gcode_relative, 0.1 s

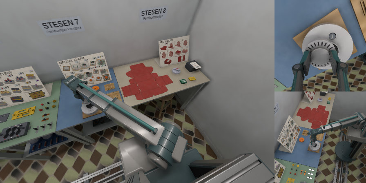R 584 400 112, 1 0 -100, -50 -86 0, 40. Base. Camera 23 144 830, 55 -21 -81, -35 -94 0

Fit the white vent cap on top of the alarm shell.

G91 G1 X-3.5 Y-1.1 Z-4.9 A0.0 B0.0 C0.0 S30.1
